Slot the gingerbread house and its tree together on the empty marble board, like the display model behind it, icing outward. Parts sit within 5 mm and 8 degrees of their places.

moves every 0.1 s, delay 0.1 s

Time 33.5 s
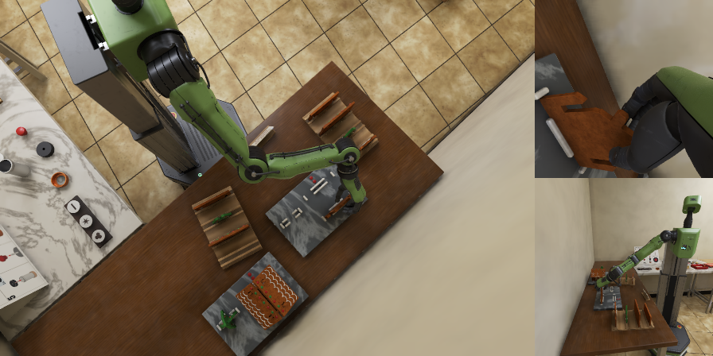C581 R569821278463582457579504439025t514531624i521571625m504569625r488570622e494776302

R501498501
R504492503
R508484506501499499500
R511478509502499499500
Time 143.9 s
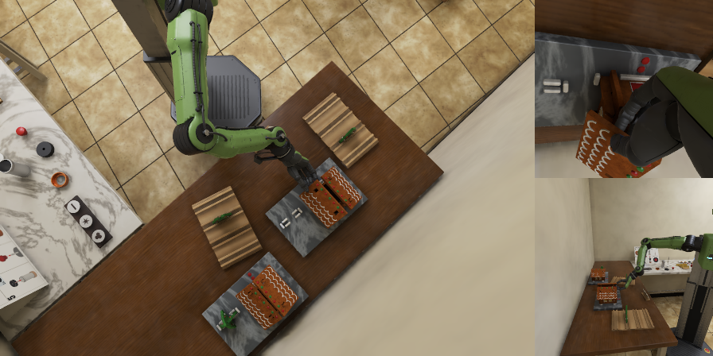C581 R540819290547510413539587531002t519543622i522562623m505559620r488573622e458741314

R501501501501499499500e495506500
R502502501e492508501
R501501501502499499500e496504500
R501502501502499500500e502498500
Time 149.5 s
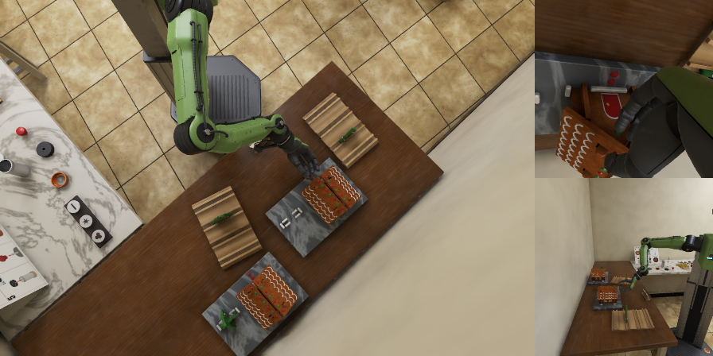C581 R541815304552511415539585534022t516524624i522562623m505559620r488573622e458741314

R503482510503507492500e499504500
R500489506506509491500e496507500
R498493503507511490500e493510501
R496495502508512490500e494510501
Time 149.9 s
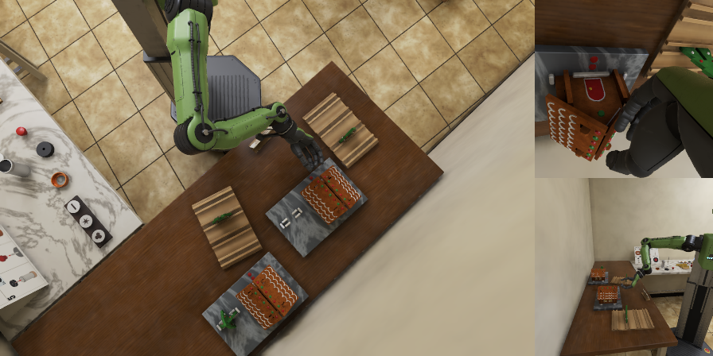C581 R542809307544509411551579534020t515526625i522562623m505559620r488573622e458742314

R496497501509512490500e495508501
R497497501509512490500e495507501
R496498500509512490500
R496498500509512490500
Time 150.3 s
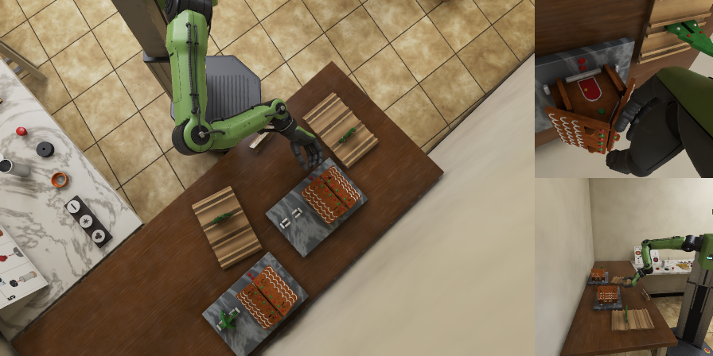C581 R540808307528517406569565532020t515526625i522562623m505559620r488573622e456745314

R496499500509512489500
R496500500510513489500
R496500499509513489500
R495499499509512489500
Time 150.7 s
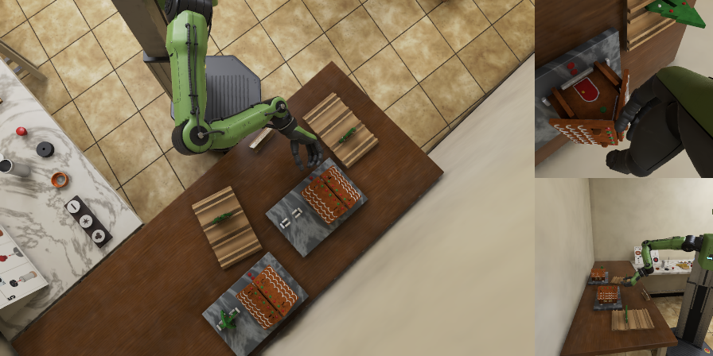C581 R537808307514527405584548526020t515526625i522562623m505559620r488573622e454749315

R496500499509512488500
R497500499509512488500
R496501499509513488500
R496500499509512488500
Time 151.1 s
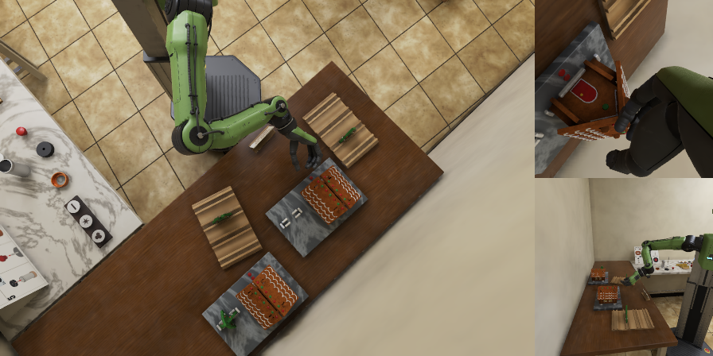C581 R535808307503538407594530515020t515526625i522562623m505559620r488573622e455747315

R496501499509512488500
R497500499508512488500
R498501499508513488500
R498501498508513488500
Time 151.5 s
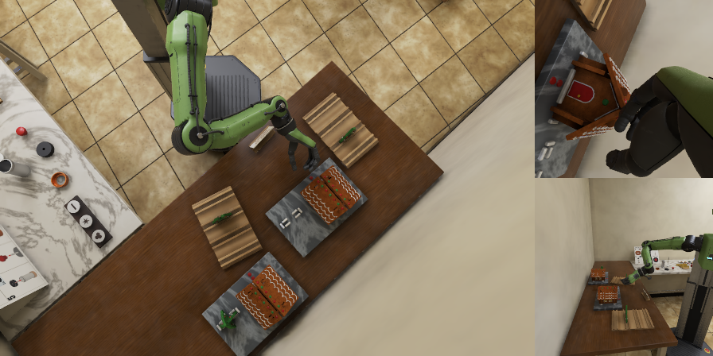C581 R533809306495548412599514502020t515526625i522562623m505559620r488573622e455748315

R497501498508512488500
R498500498507512488500
R498500498507512488500
R498501497507512488500
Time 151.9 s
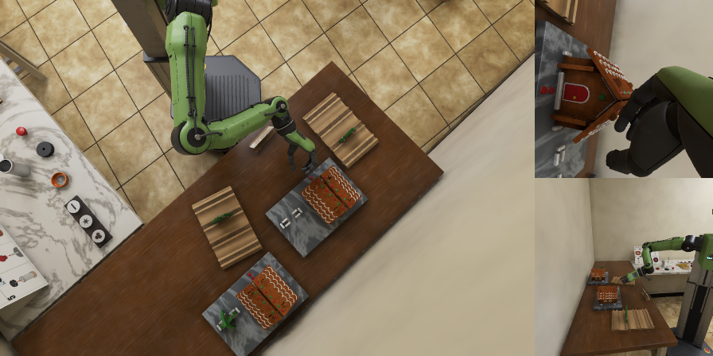C581 R532810306489561421598496482020t515526625i522562623m505559620r488573622e453753316

R499500496506512488500
R499500496506512489500
R499500496505510490500
R500500497504509491500
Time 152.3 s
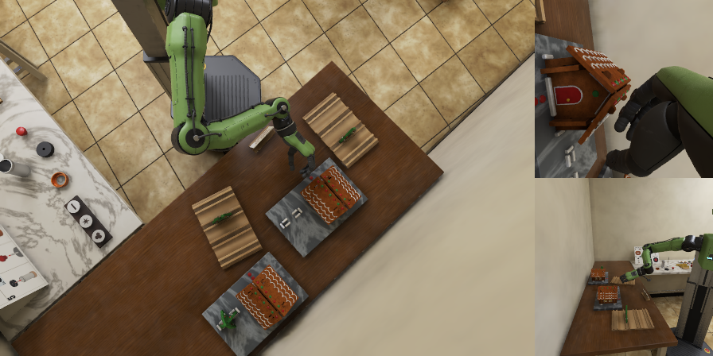C581 R532811305487570430592482465020t515526625i522562623m505559620r488573622e452756316

R500500497503507493500
R500500498502505495500
hold
hold
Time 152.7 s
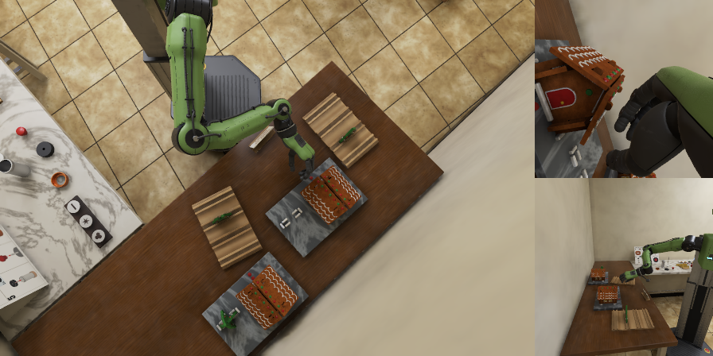C581 R532811304487574434586476456020t515526625i522562623m505559620r488573622e452757317

hold
R500495500e500496500
R500487500e500488500
R500478501e500480500
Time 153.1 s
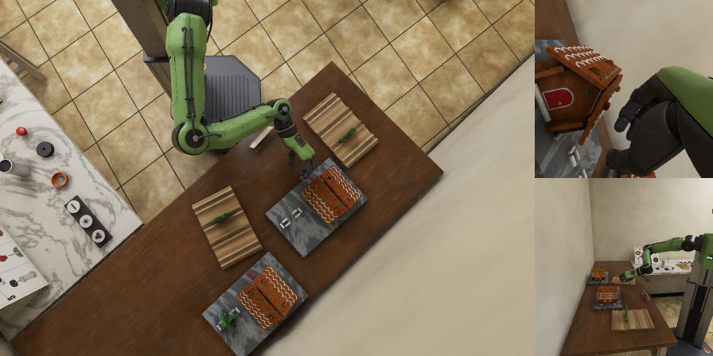C581 R532809304487574434586475456020t515526625i522562623m505559620r488573622e452755317

R499473501e501475500
R499472500e501474499
R499474499e501475500
R499477499501500500500e500477500
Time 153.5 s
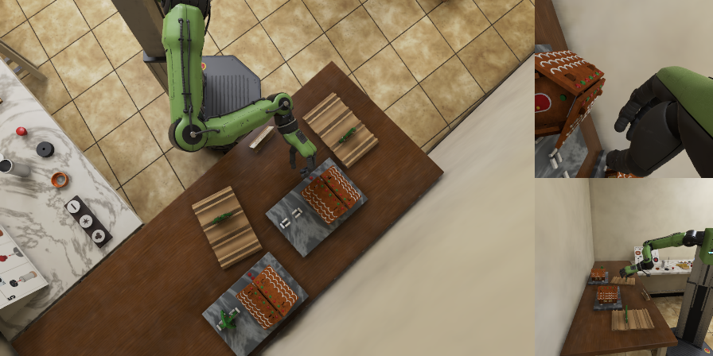C581 R532798304487573433586475455020t515526625i522562623m505559620r488573622e452744317

R499482500e499480501
R500490500e499488501
R500497500
hold
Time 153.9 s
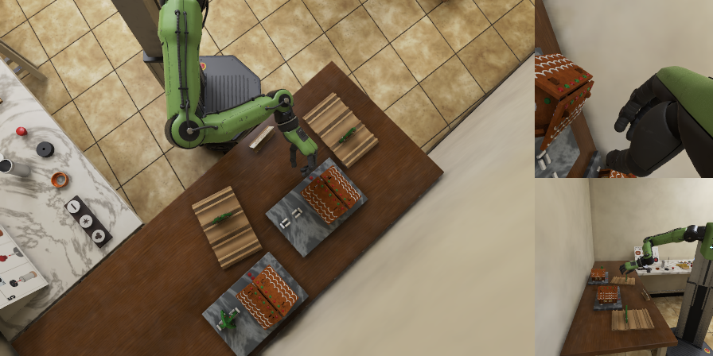C581 R531793304487574434586475455020t515526625i522562623m505559620r488573622e452739317

hold
hold
hold
B500500494
B500500481
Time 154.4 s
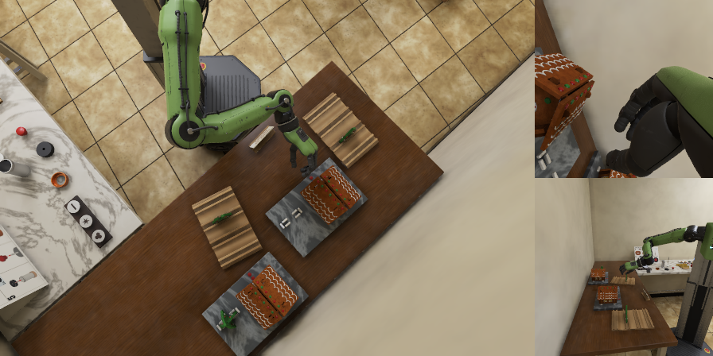C581 R531793304487574434586475455020t515526625i522562623m505559620r488573622e452739317

R499500500 B500500464
B500500449
R498500499 B500500438
B500500430
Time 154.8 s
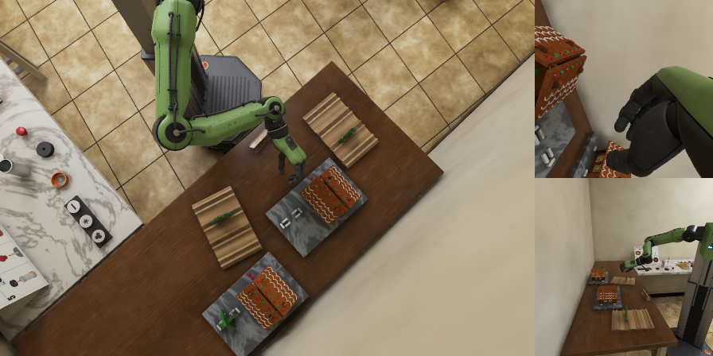C581 R515793293479574436580475446020t515526625i522562623m505559620r488573622e435739315

B500500427
B500500427
B500500432
B500500440
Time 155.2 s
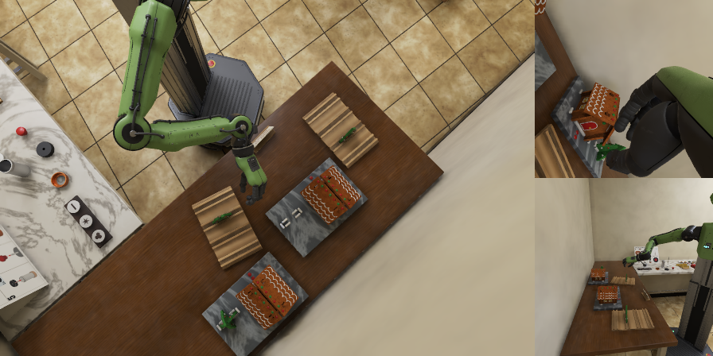C581 R482793280467574442567475430020t515526625i522562623m505559620r488573622e409738318

B500500452
B500500466
B500500482
R502499501
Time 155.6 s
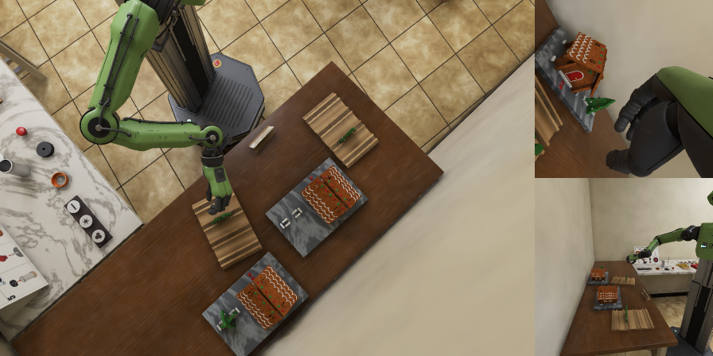C581 R462793275460574446558475422020t515526625i522562623m505559620r488573622e397738321

hold
hold
hold
hold
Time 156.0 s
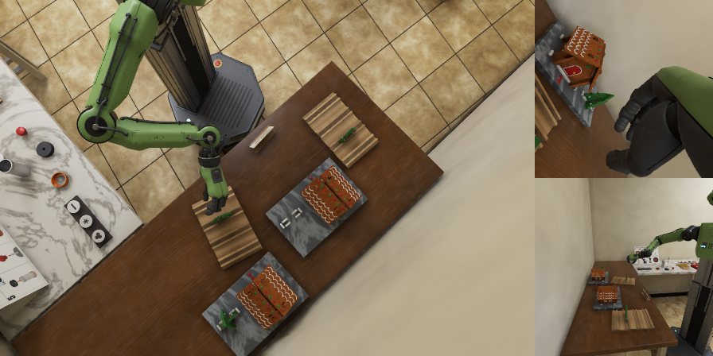C581 R461793275459574447557475422020t515526625i522562623m505559620r488573622e396739322

R499501500500502498500t500495499i499510502m499513505
R498502500500505495500t500487499i499519502m499522505r500509500
R498502500500507493500t500485500i499520502m499522504r500511500
R498503500501509491500r500510500
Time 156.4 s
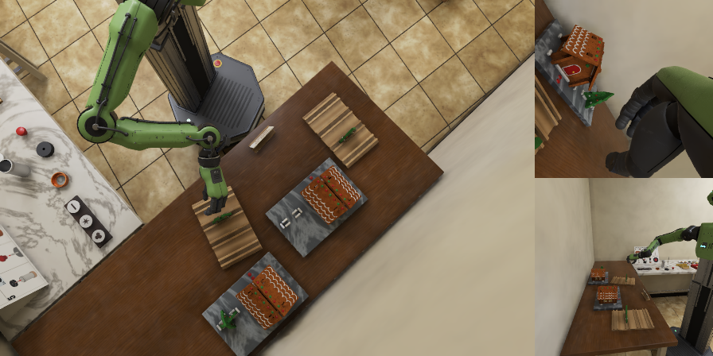C581 R461794275460576449553473419041t515519624i521575625m504574625r488577622e396740322

R497504500501511489500
R497504500500512488500i500501500
R498503500500512487500
R498503500500513486500
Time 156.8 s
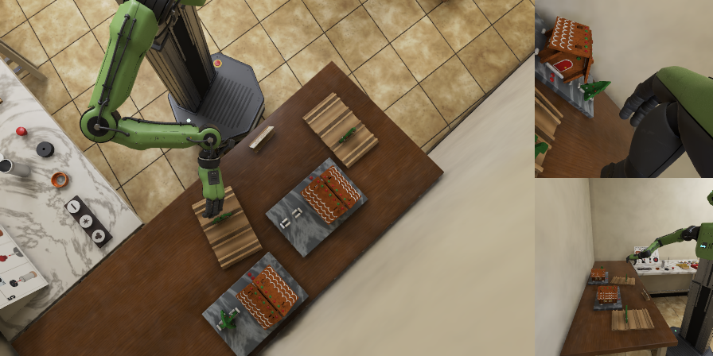C581 R460796275466582455534467412058t515511625i521583625m504583625r488584622e396745324

R498504499500513486500
R499504499499513486500
R499504500499512486500
R499503500499512486500
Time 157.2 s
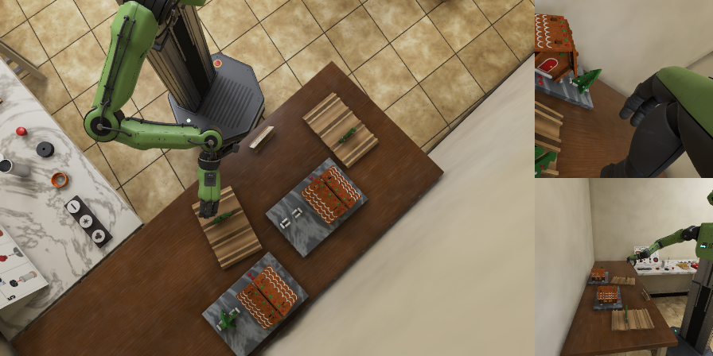C581 R460798275475589460510462408058t515510625i521583625m504583625r488584622e396749326

R499504500499513486500
R500504500499513486500
R500504499499513486500
R500504499498513486500
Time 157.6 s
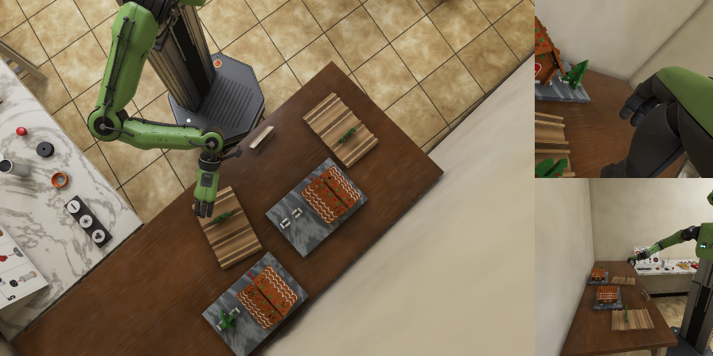C581 R460800275487592463484461409058t515510625i521583625m504583625r488584622e397754328

R500504499498513486500
R500503500498513487500
R500504500498513487500
R500505500498513487500
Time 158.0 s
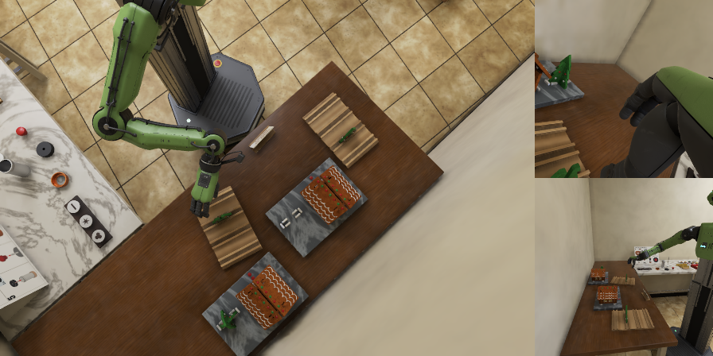C581 R460801274499592462460465416058t515510625i521583625m504583625r488584622e399758329

R500504499498513487500
R500505499498513487500
R500505499498514487500
R500505499498514487500
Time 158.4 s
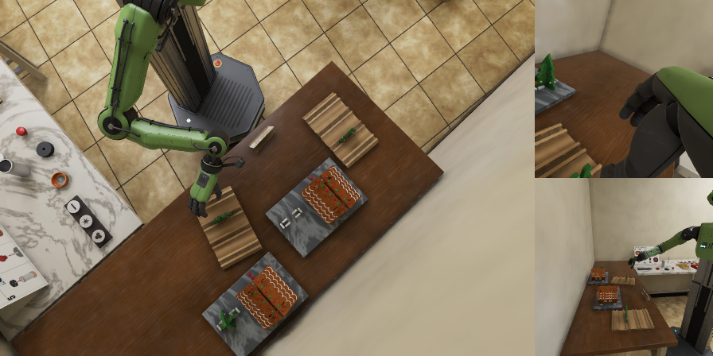C581 R461803274509591459438472426058t515510625i521583625m504583625r488584622e401762331

R500506500498514487500
R500507500498514487500
R500508499498514488500
R500510498498514488500
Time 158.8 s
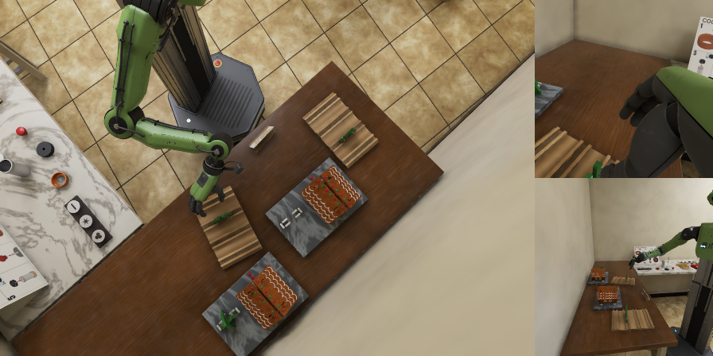C581 R461806273516587453420484442058t515510625i521583625m504583625r488584622e404766333

R501513498499514489500
R501517498501514490500
R502523497504510494500
R502527495506505498500
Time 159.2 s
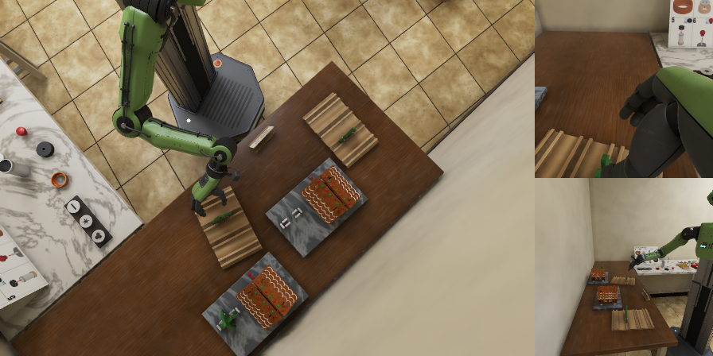C581 R461811272519584449410495458058t515510625i521583625m504583625r488584622e407771335

R502525495507502501500
R502519496506500502500
R501510498
hold
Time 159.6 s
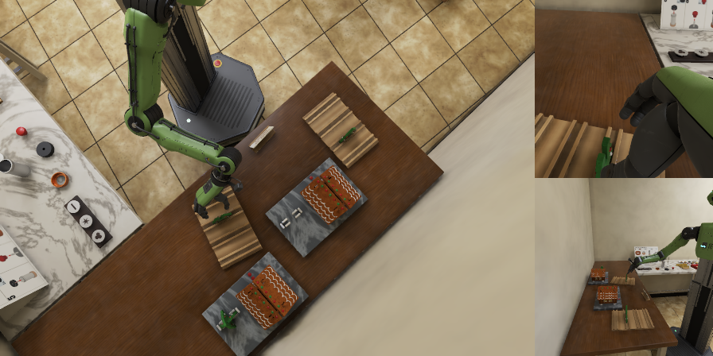C581 R462822271517589457408499462058t515510625i521583625m504583625r488584622e414776338

R500500500500500500500
hold
R501501500
R501506497501498500500
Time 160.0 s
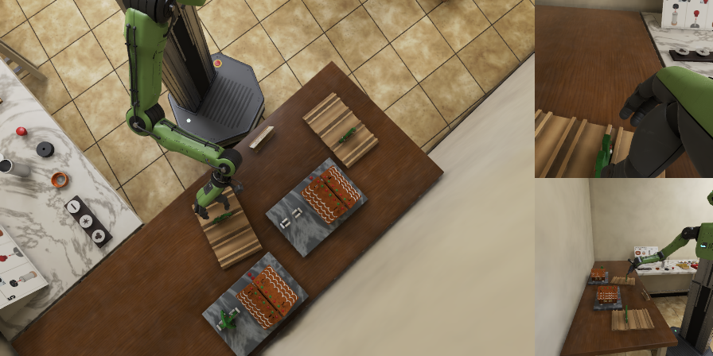C581 R462822270517589457408499462058t515510625i521583625m504583625r488584622e414776338

R502512495501496500500
R502516493503496500500
R503518492504497500500
R503517493504498501500
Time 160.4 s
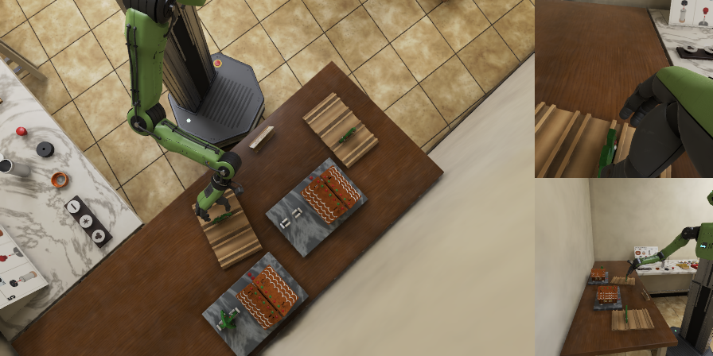C581 R463828268519590461409501458058t515510625i521583625m504583625r488584622e416777338

R502514495504499501500
R501507497503500501500
hold
hold
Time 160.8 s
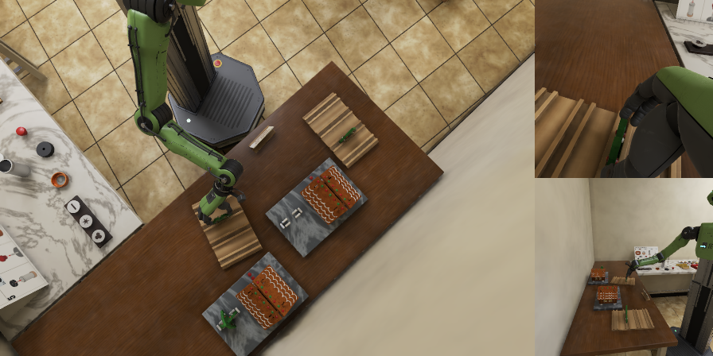C581 R464833266518592466410502457058t515510625i521583625m504583625r488584622e420778339

hold
hold
hold
R499500500
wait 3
Rt501509500i501497500
Rt500508500i502498501
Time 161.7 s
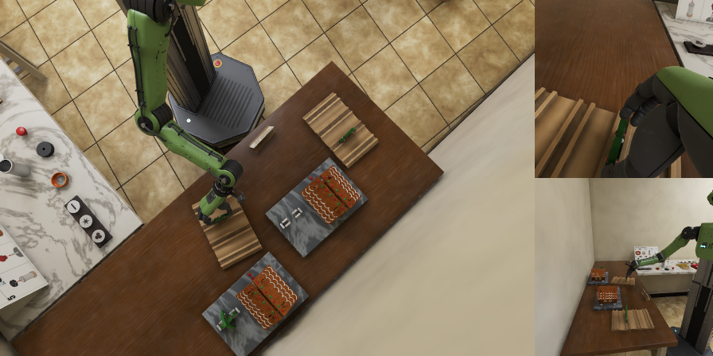C581 R464833266518592465410501457058t515510625i521583625m504583625r488584622e419778339

Rt500509500i502495500
Rt500509500i501495500
Rt501509499i501495499
Rt501509499i501495499
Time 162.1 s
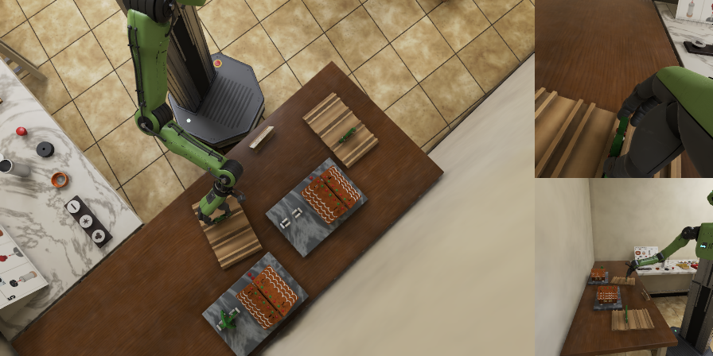C581 R464833266518592465410501457045t516521625i523578625m504583625r488584622e419778339

Rt500509499
Rt499509499i501495499
Rt499509499
hold
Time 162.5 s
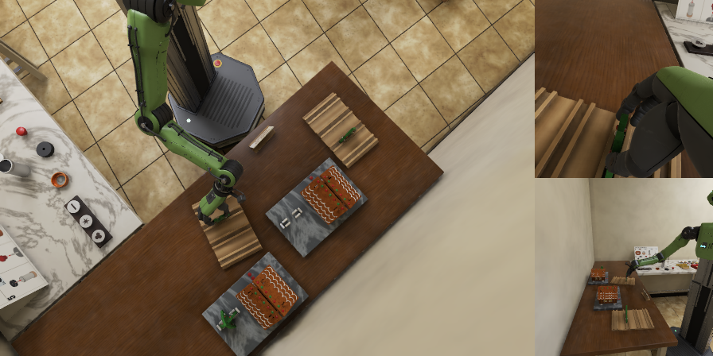C581 R464833266518592465410502457041t515525625i525579625m504583625r488584622e419778339

R500500500500500500500t500509499
hold
R499499500
R499493501499500501500
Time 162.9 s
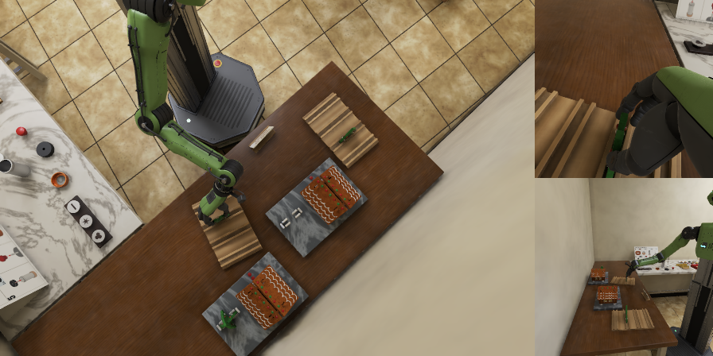C581 R464833266518592465410502457040t515526625i525579625m504583625r488584622e420778339

R499486501
R501479500498500502500
R502474500498501503500
R501469496498503503500
